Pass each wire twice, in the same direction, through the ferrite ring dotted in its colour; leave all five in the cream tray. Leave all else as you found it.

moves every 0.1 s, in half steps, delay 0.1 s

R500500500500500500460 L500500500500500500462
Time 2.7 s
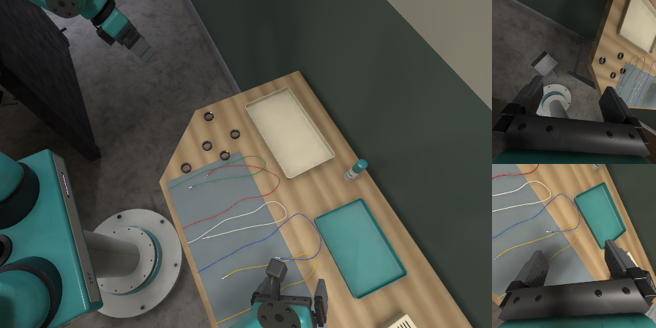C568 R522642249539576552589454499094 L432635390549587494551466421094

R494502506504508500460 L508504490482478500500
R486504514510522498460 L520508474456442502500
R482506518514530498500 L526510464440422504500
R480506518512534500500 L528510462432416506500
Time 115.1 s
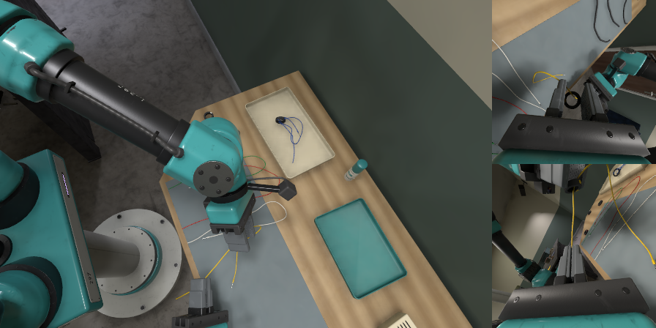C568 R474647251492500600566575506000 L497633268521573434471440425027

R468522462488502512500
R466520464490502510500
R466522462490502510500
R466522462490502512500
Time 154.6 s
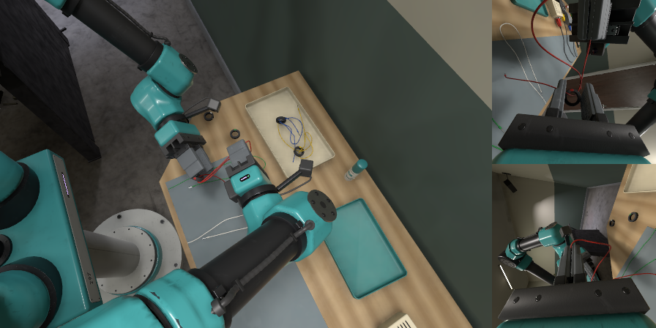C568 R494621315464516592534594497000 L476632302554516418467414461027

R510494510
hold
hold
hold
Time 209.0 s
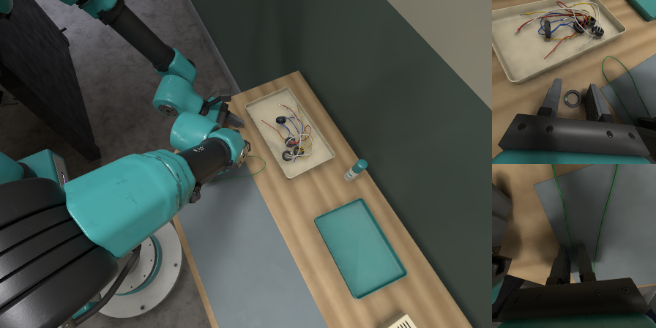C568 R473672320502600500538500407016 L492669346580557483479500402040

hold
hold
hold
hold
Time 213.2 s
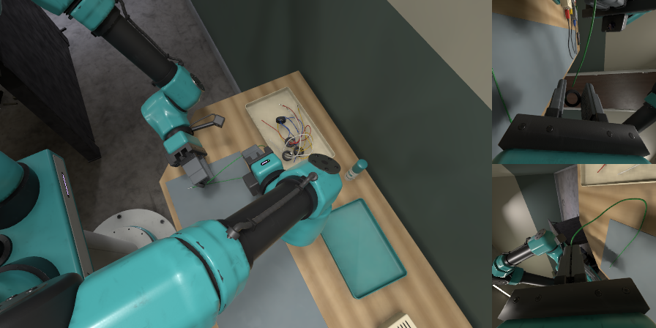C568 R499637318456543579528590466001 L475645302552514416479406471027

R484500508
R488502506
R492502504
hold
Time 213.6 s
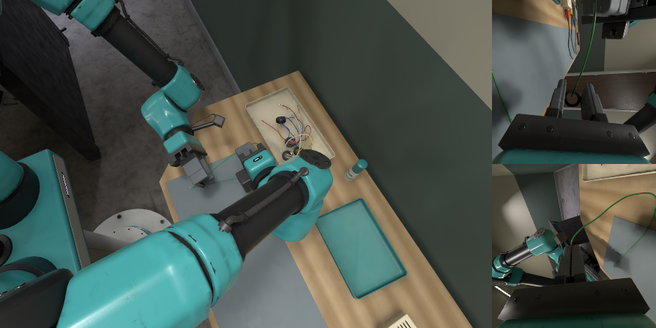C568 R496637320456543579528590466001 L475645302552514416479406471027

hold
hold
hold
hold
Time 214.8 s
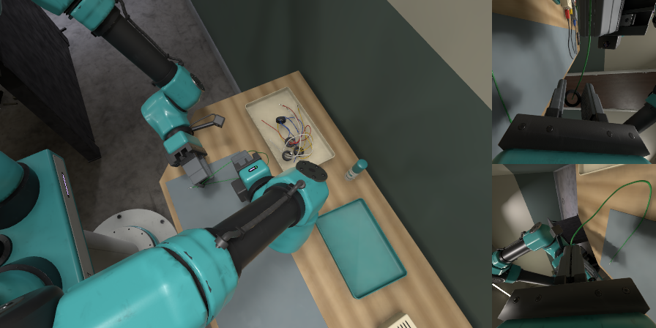C568 R493639314456543579528590466000 L475645302552514416479406471027

R466518472512506500500
R462520472514508500500
R460522470516508498500 L500500500498500502500
R460522472518506498500 L500502500490500512500
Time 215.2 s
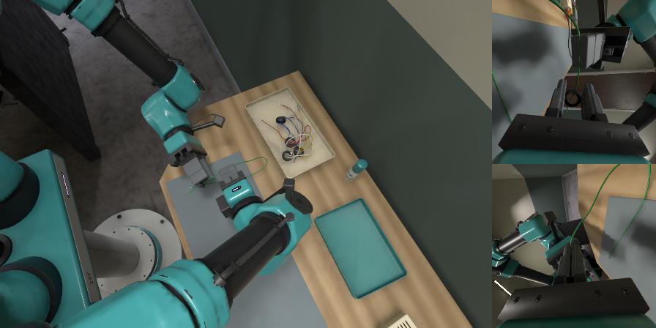C568 R486643308460536585526593474000 L475645302552514416479406472027

R464518474516506500512 L502504500482500520500
R478512482510504500500 L502502500486500516500
L500500500
hold
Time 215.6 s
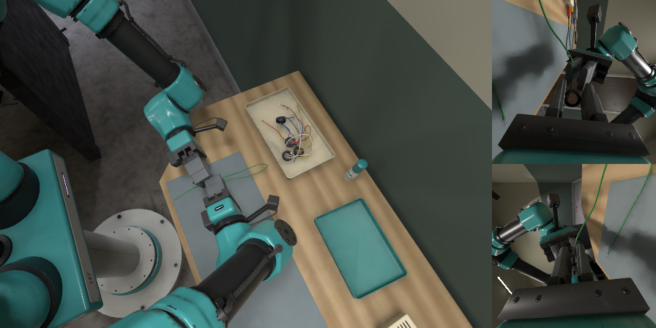C568 R479646303464527589526595482013 L475646302551512415490402480027

R500502500496500500503
R504504496482502488500
R508506490470504474500
R512502482474508470500
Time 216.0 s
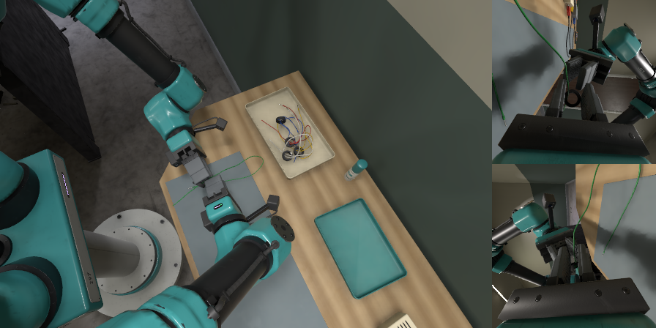C568 R480647303467537587532591473016 L475646302551512415490403480027

R512500474484514470505
R500500470508516482500
R486500466532516496506
R474504466544514506500
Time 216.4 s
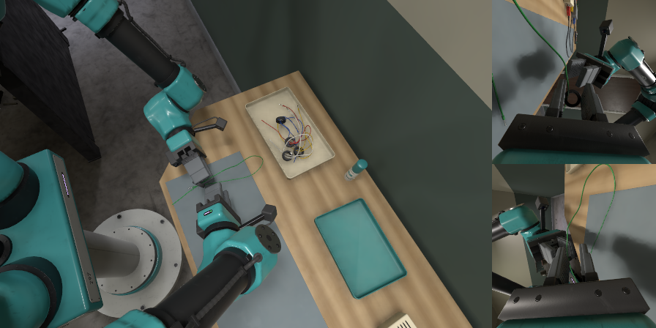C568 R481647297483544588543584467025 L475646302551512415490403480027

R466506472546512508500
R478504484528506506500
hold
hold
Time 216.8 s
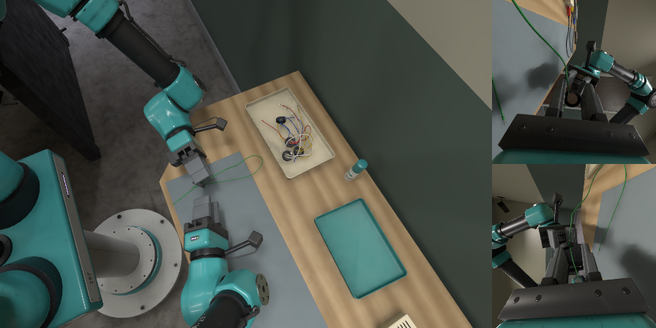C568 R475647292488520597538591486027 L475646302551512415490403480027

R500502500502500500500
hold
hold
R478504508506498504497
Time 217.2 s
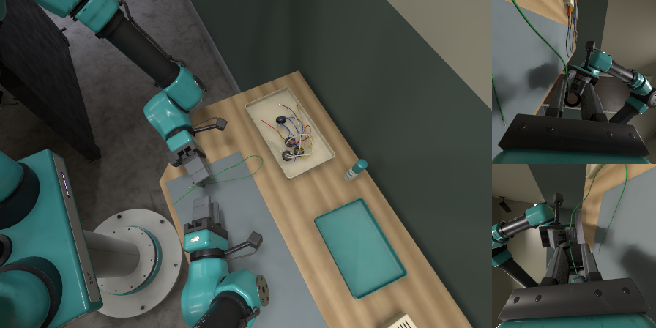C568 R475648292488519597538592487027 L475646302551512415490403480027

R456512516510498506500
R450516518510498506500
R452514518510498506500
R462512524508498504500
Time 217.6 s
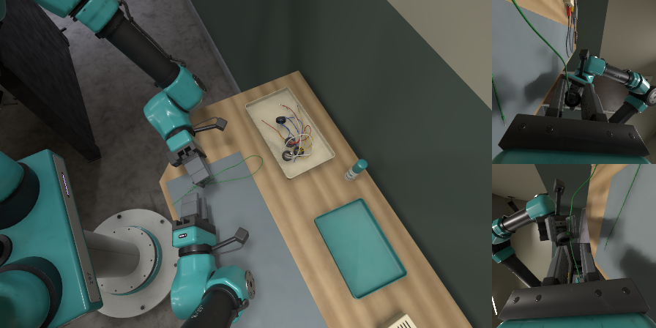C568 R467650295486512598534594493024 L475646302551512415490403480027

R474510526
R488506516
R496500506
hold
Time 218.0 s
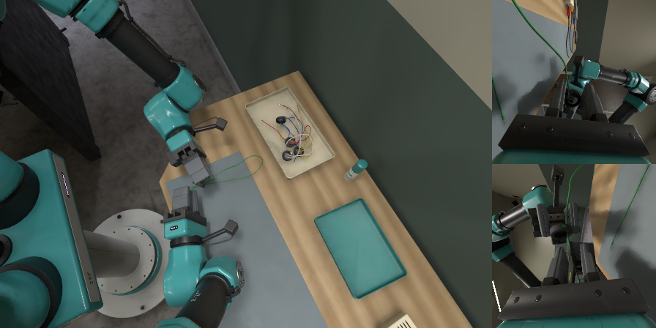C568 R462652300485510598533594496024 L475646302551512415490403480027

R500500500500500500477
hold
hold
hold
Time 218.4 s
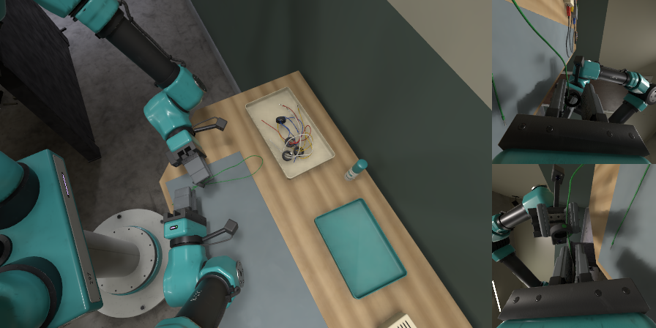C568 R462652300485510598533594496006 L475646302551512415490403480027

hold
hold
hold
hold
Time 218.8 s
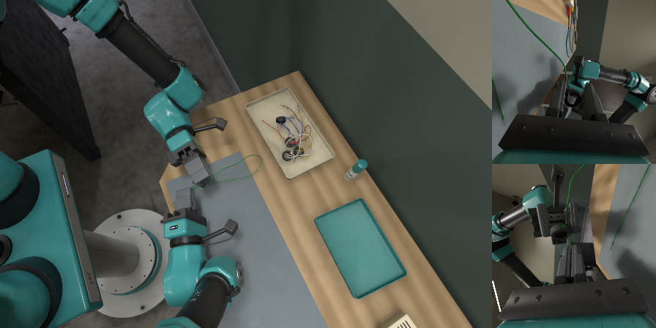C568 R462652300485510598533594496000 L475646302551512415490403480027

hold
R494498500500498494500 L500494504510502502500
R488498500502496486500 L500486508522502502500
R486496498502494482500 L500482508530504504500
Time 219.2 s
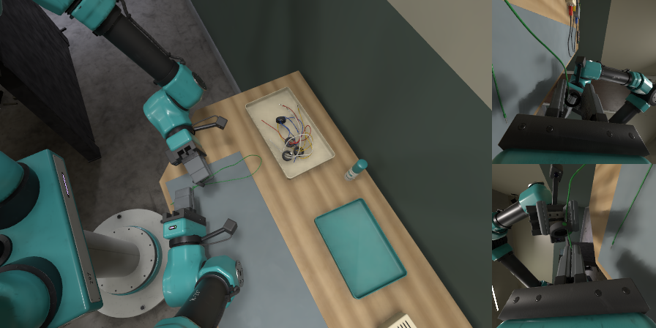C568 R461651300485510598537593496000 L475645303550517415490404475027

R486498498502494480500 L500480508532506506500
R486498498502494478500 L500478510534506504500
R488500496502494478500 L500478512536504504500
R490502496502494480500 L500478512536504504500
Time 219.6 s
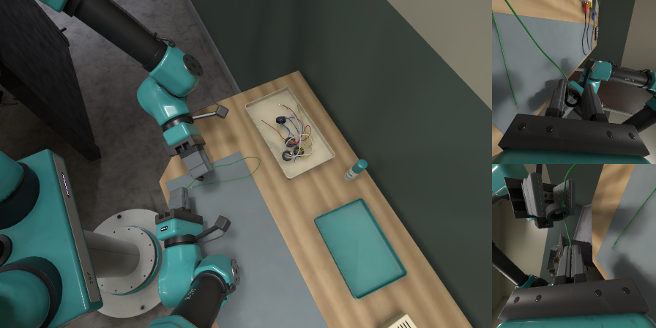C568 R458651299482511598551586500000 L475640305546539420491412453027

R492502496502494480500 L500478510534504504500
R494504498502494478500 L500480510534504506500
R494506498502494478500 L500480510534504506500
R496506498500496482500 L502482510532504504500
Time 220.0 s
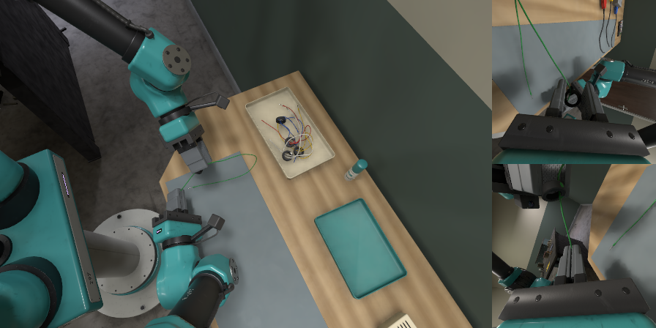C568 R456652298479512597564577504000 L475636308542560431492427432027

R498504496500496484514 L500484508528504504500
L500490504516502502500
hold
hold
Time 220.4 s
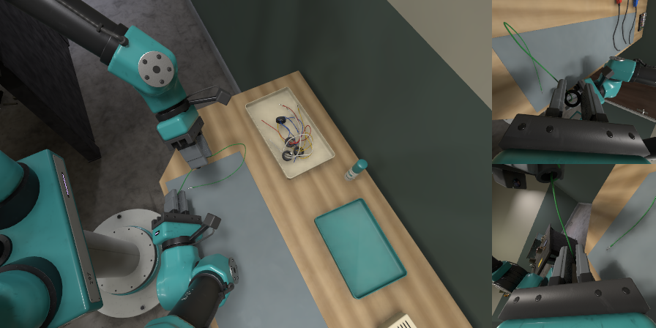C568 R456653298478514597571570506014 L475633309539571441492439421027

R504498498502500498514
R520484486504500498500
R538468478508502496500
R552460494518502492500
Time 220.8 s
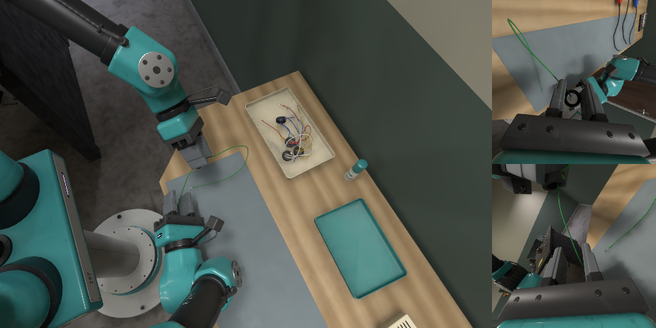C568 R459650296478512597572569507028 L475633309539571441492439421027

R556460520526502490500
R558462530530504488500
R550464528530504488500
R532478518520504492500
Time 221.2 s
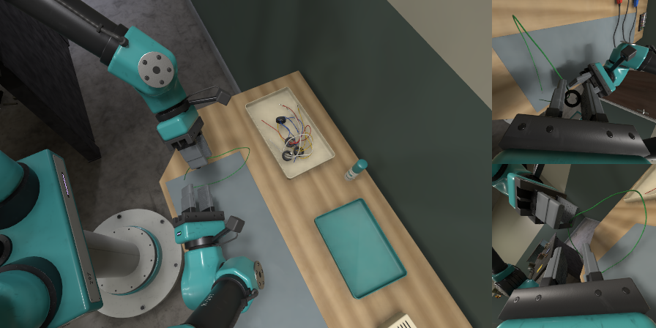C568 R471641299481495598577561518028 L475633309539571441492439421027

hold
hold
hold
hold
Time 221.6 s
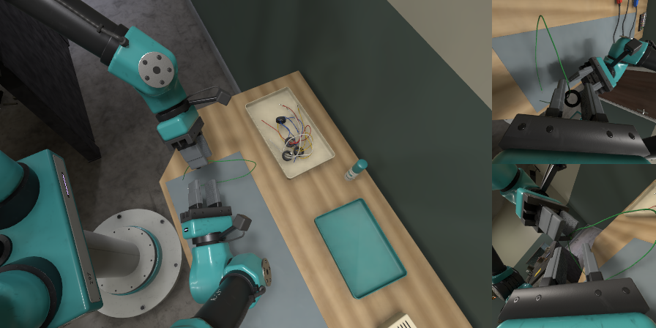C568 R474640301482490598579558521028 L475633309539571441492439421027

hold
hold
hold
hold
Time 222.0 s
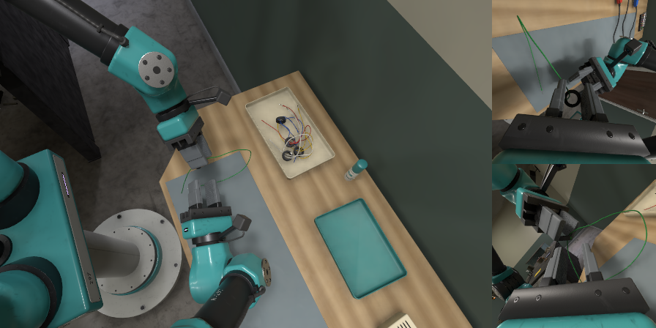C568 R474640301482490598579558520028 L475633309539571441492439421027

hold
hold
hold
hold
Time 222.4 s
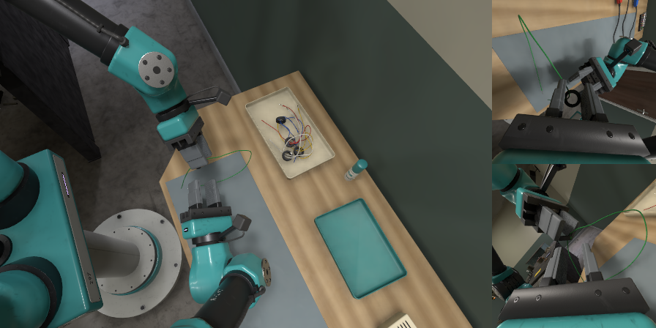C568 R474640301482490598579558520028 L475633309539571441492439421027

hold
hold
hold
hold
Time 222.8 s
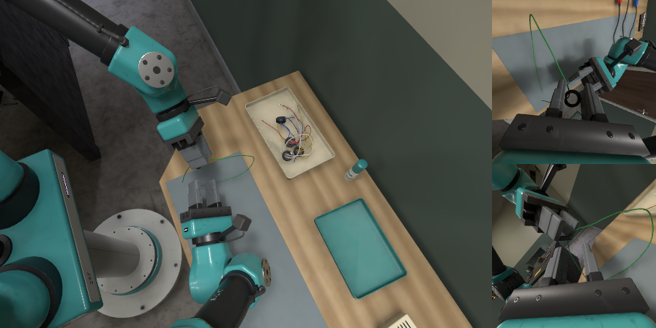C568 R474640301482490598579558520028 L475633309539571441492439421027

hold
hold
hold
hold
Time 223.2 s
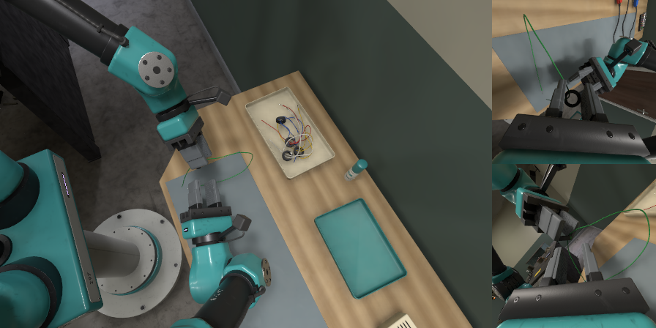C568 R474640301482490598579558520028 L475633309539571441492439421027

hold
R486502514506498506497
R472502530512498510500
R468502536514498512500
R470502532512498510500
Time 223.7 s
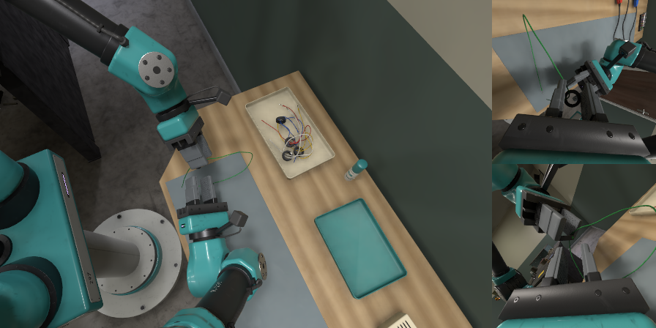C568 R471640304482485597576560524025 L475633309539571441492439421027

R478502532508498506500
R486500528504500504500
R492500518
hold
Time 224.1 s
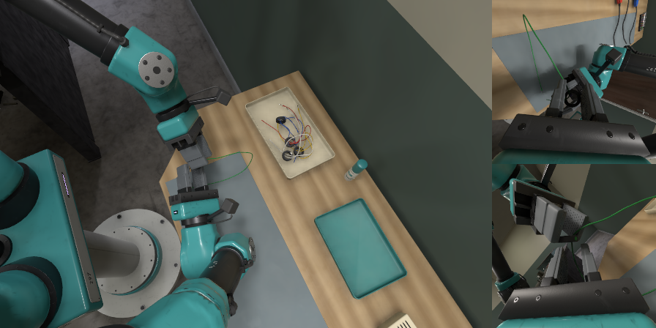C568 R466640311482478596573562528025 L475633309539571441492439421027

hold
R502500500500500500475
hold
R500500500
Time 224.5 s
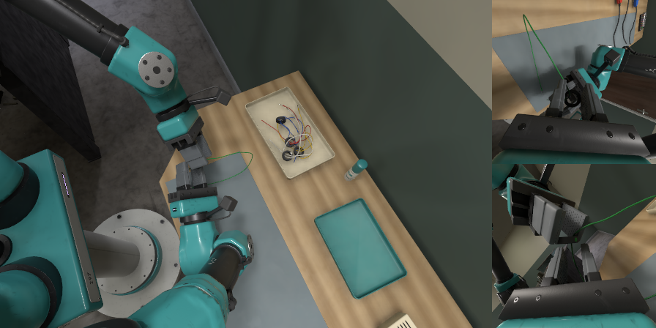C568 R465640312482478596573563528024 L475633309539571441492439421027

hold
hold
hold
hold
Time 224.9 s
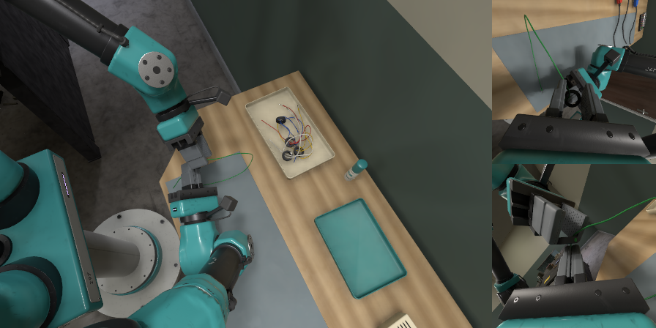C568 R465640312482478596573563528000 L475633309539571441492439421027

hold
R490506480494498502500
R478512462488498506500
R476514456486498508500
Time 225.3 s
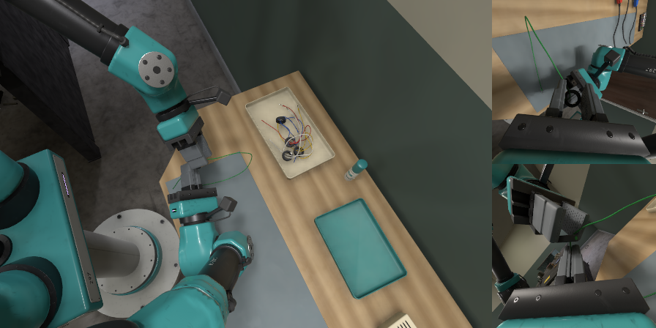C568 R464641310481479596572564528000 L475633309539571441492439421027

R474514456484496508500
R476516456484498508500
R474514456486498508500
R476514456486496508500
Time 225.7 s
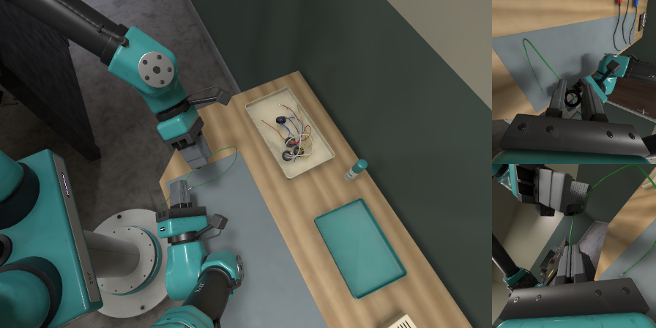C568 R459644301481489598568571521000 L475633309539571441492439421027

R476514456484496508500
R474516456484498508500
R474514456486498508500
R476516456486496508500
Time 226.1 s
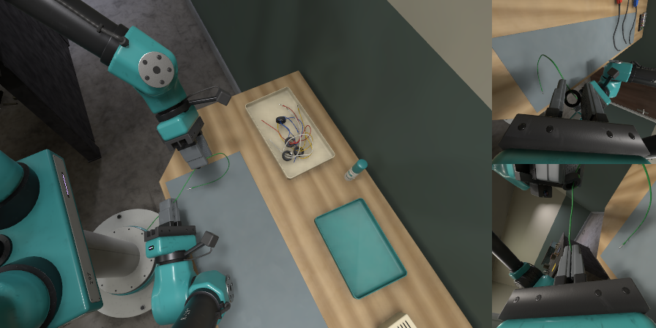C568 R453647291480499598563577514000 L475633309539571441492439421027

R474516456486496508500
R474514454484498508500
R474514454484498508500
R476514456486496508500
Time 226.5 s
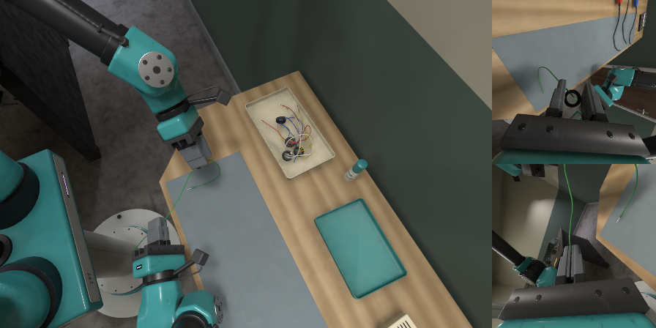C568 R448650281478508597557582506000 L475633309539571441492439421027

R476516456486496508500
R474516456486498506500
R474514456484498506500
R476514456484496508500
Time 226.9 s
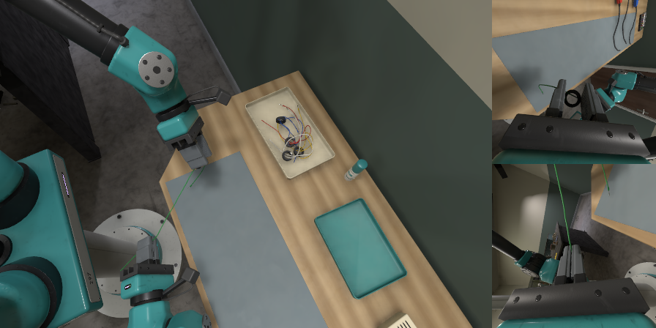C568 R442654271475517595553585498000 L475633309539571441492439421027

R480510462486496508500
R512492504494498508500 L500500500490500492500
R546472548500498510500 L500500500478500486500
R560464566502496510500 L500500502472500484500
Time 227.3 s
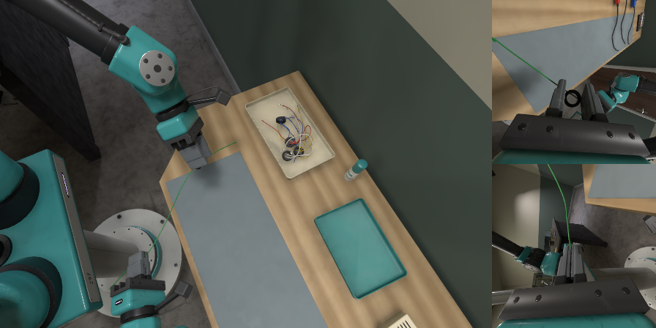C568 R440655265472524593547588492000 L475633309541568439490437423027

R564462570502496510500 L498498502470500482500
R562462568504498510500 L498498502470500482500
R562462568504498510500 L500498502470500482500
R562462568504498510500 L500498502472500482500
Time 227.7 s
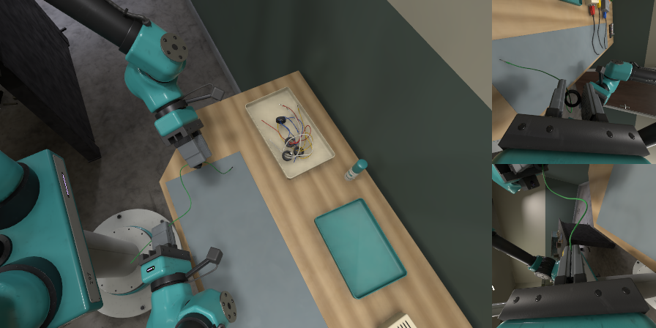C568 R454647280468520593540591494000 L475633309548548427482424438027

R564460570504498510500 L498498504472500482500
R564460568502500508500 L498498502470500482500
R562462568502500508500 L500498504472500484500
R560462566502500506500 L500500502484500490500
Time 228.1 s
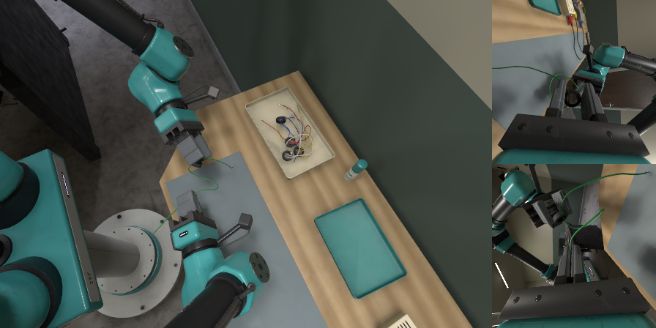C568 R468638295465516592534594496000 L474632310553525419471415455027

R560462564 L498500500494500496500
R560462564 L498500500
R556464562
R556462560
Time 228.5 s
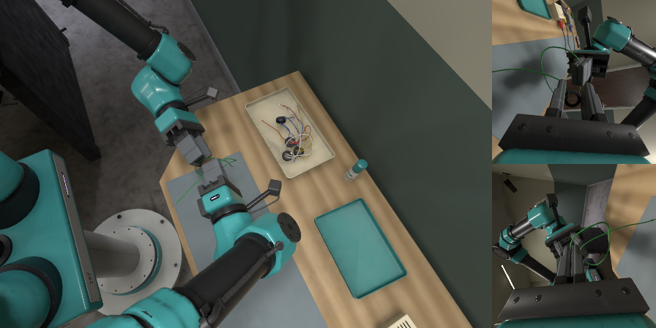C568 R481630310464515592531595497000 L474632310554516418467414462027

R556464558498502498500 L500500500
R550468556
R542472546
R530480532
